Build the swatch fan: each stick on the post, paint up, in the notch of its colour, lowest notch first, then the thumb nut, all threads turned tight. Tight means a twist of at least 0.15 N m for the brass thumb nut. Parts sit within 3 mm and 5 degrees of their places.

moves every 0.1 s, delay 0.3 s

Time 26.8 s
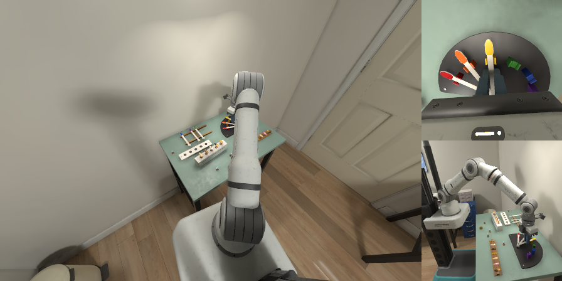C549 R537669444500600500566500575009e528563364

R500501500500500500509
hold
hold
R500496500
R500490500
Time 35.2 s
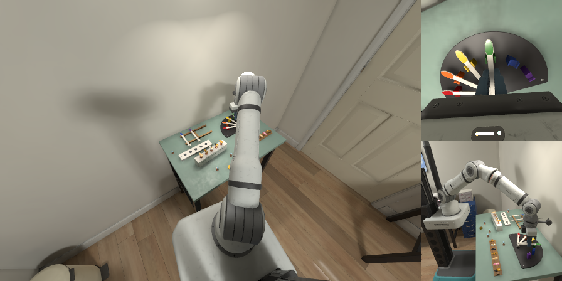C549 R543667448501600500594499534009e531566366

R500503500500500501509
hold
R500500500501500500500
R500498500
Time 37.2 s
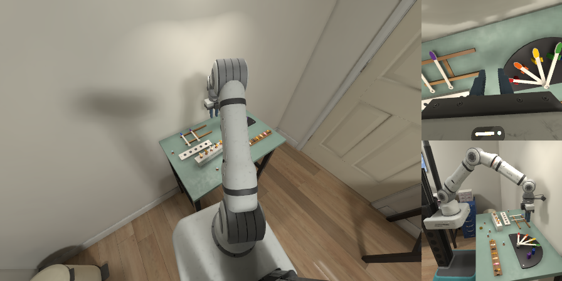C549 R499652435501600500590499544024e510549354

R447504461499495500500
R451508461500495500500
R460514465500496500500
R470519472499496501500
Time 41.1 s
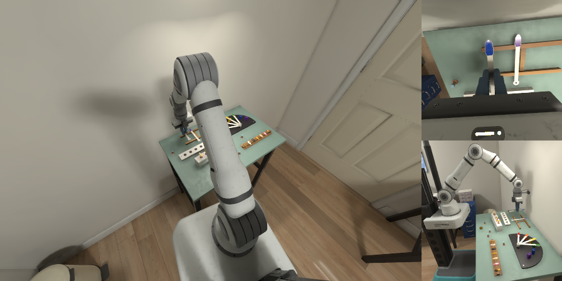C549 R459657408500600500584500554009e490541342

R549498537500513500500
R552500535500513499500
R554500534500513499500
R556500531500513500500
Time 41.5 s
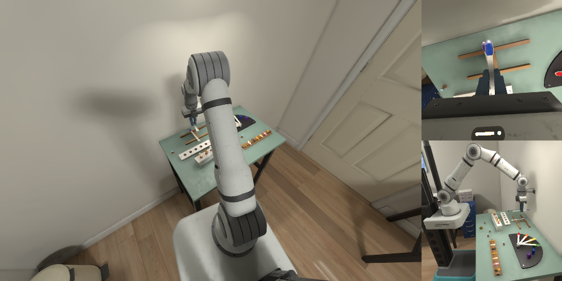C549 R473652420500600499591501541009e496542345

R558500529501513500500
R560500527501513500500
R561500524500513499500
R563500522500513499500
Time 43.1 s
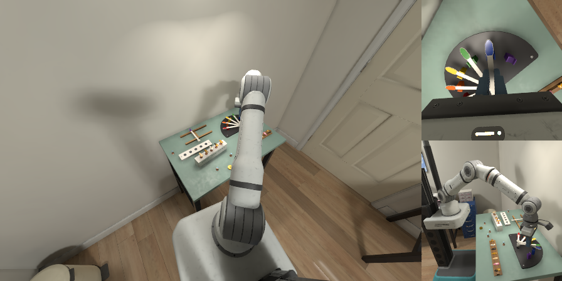C549 R550662449500600499599500486009e535566365

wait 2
R500501500
R501501500
R501503500
R501504500
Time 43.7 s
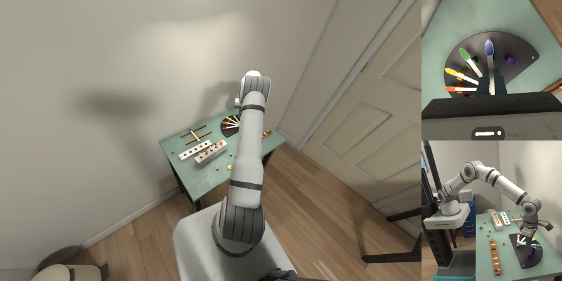C549 R550663449500600499599500486009e535566365

R500506500
R500507500
R500508500
R500508500
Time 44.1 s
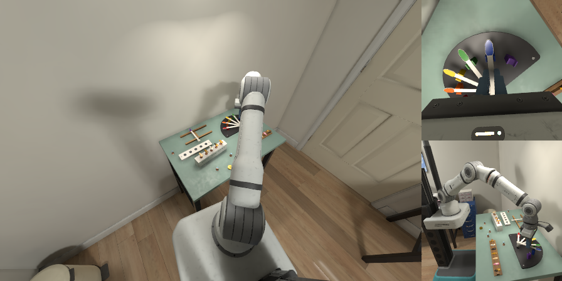C549 R550665449500600499599500486009e535567366

R500506500
hold
R500501499
hold
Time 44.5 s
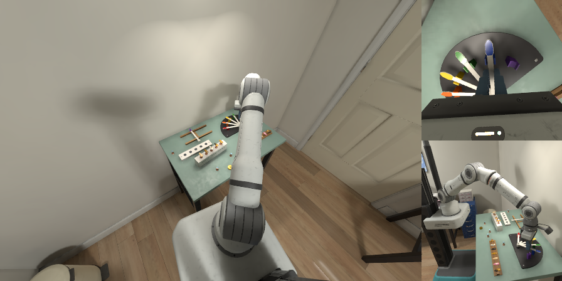C549 R550667449500600499599500486009e535569367

hold
R500501500500500500510
R500501500500500500509
hold
hold
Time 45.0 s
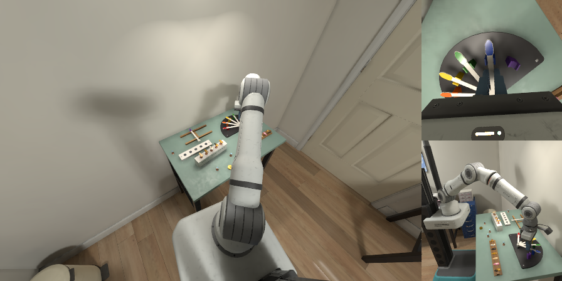C549 R550668449500600500599500486009e535569367

R500496500
R500491500
R500484500
R499477500
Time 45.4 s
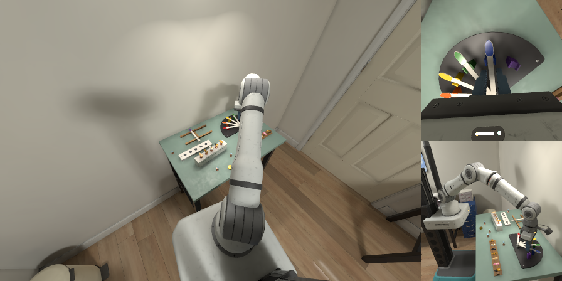C549 R550668449500600500599500486018e535569367

R493472499500498500500
R483472498500496500500
R468476495500493500506
R453484491500489500500
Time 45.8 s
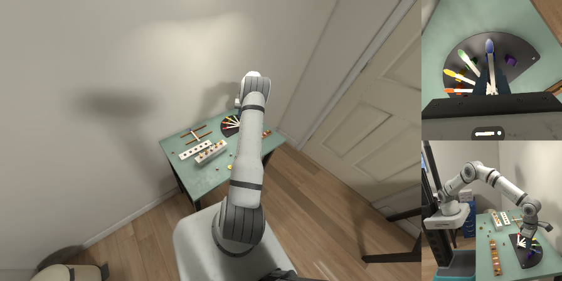C549 R550661449500600500599500487018e535565365

R443492487500486500500
R438497484499485500500
R439499482499485500500
R440499479500485500500
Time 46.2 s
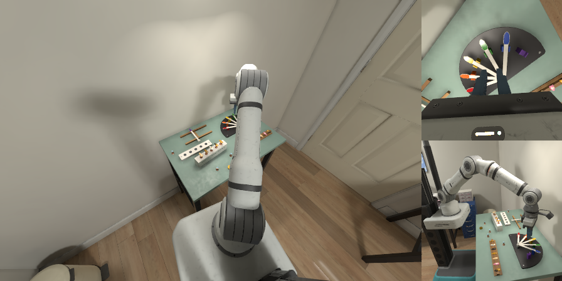C549 R538653447500600500600500496020e529559362

R441499477500485500500
R443499475500485501500
R445500473500485501500
R447500471500485501500
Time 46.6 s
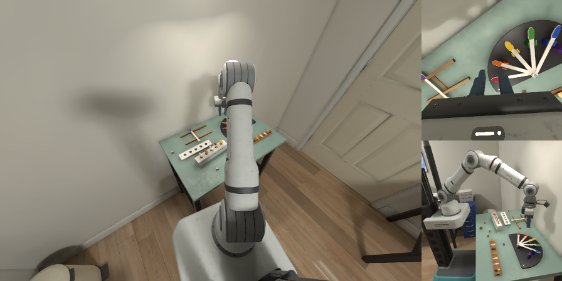C549 R514653440501600500599500517024e517552357

R449501469500486500500
R451506468500486500500
R457511470500487500500
R465517474499488501500
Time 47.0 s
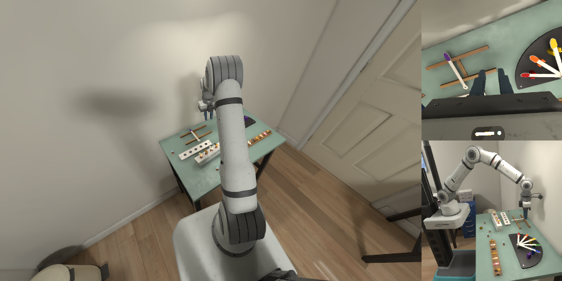C549 R491652430500600500593500537024e506546351

R477521482499492501500
R488523490500496500500
R495520496500499500500
R499515499
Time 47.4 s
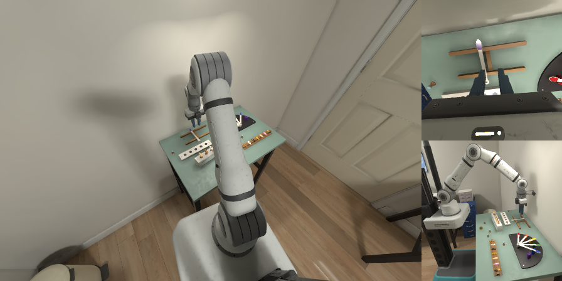C549 R474657418500600500585500553024e497543347

R501509500
R501504500
hold
hold
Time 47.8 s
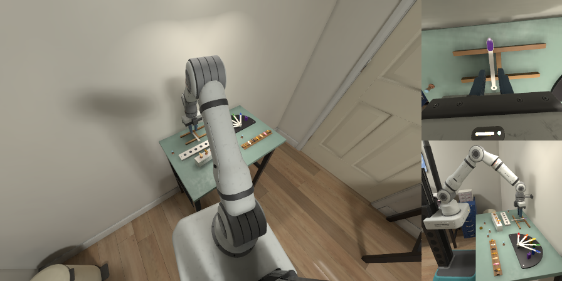C549 R470665415500600500583500556024e494546348

R500503500
R500508500
R500513499
R500515499
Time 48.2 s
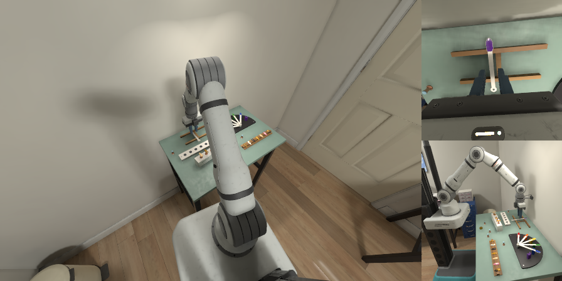C549 R471666415500600500583500556024e494547349

R500514500
R500511500
hold
hold
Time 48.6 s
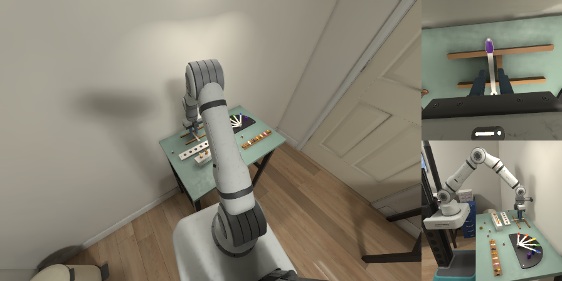C549 R471671415500600500583500556024e494549351

R500500500
R500500500500500500476
hold
hold
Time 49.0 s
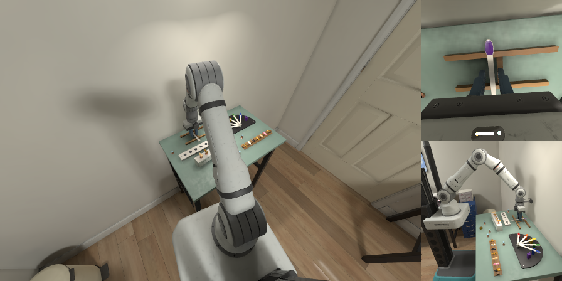C549 R471673415500600500583500556024e493550352

hold
hold
hold
hold
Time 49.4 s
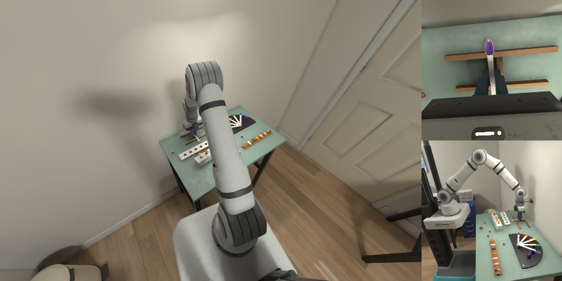C549 R471673415500600500583500556010e493550352

hold
R500493500
R500485500
R501473500
R502466502500501500500
R509463507500504500500
R517465513500509500500
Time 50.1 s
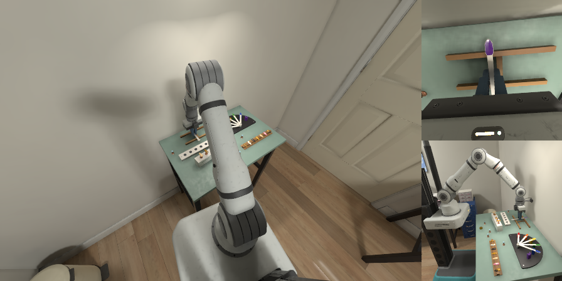C549 R471669415500600500583500556009e494548350

R531474521500515500500
R542484528500520500500
R551493531500523500500
R555498531500525500500
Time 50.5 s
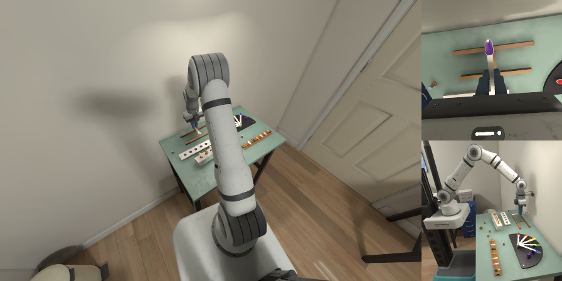C549 R475655419500600500587500549009e499543347

R558500528500525499500
R559500527500525499500
R561500524500525500500
R562500522500525500500
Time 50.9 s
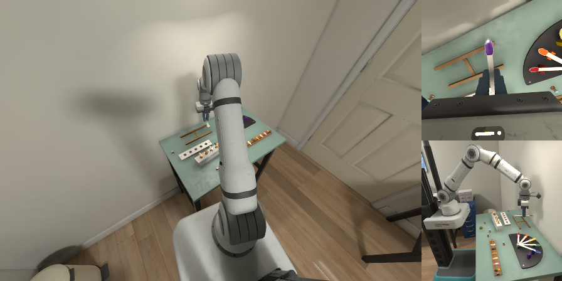C549 R493652429499600499597501523009e507546351

R564500519500525500500
R565501517500525499500
R566503514501525499500
R566507511500524499500
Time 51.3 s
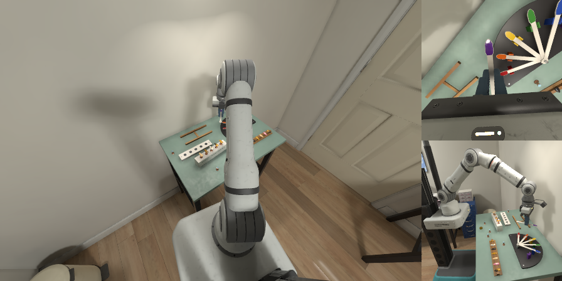C549 R517652439499600499599501488009e519551357

R557511507500520500500
R545516504500516500500
R527518502501510499500
R513517501
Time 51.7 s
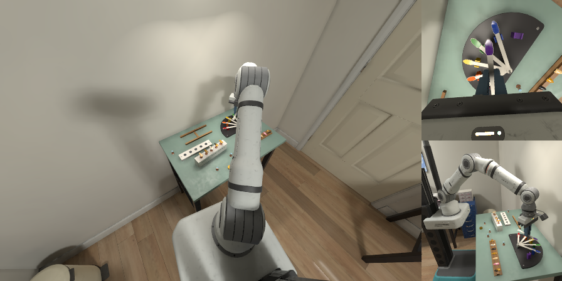C549 R543654445500600499589500455009e531558361

R503513500
R500510500500500500500
hold
hold
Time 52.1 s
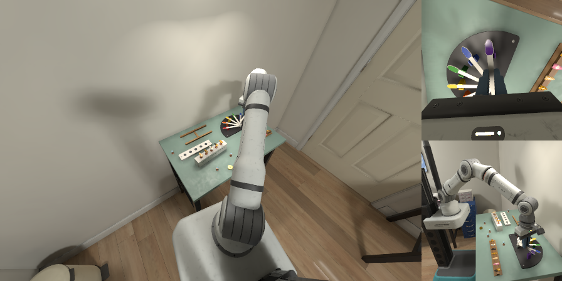C549 R556660446500600500581500442009e538564363

hold
hold
hold
R500501500
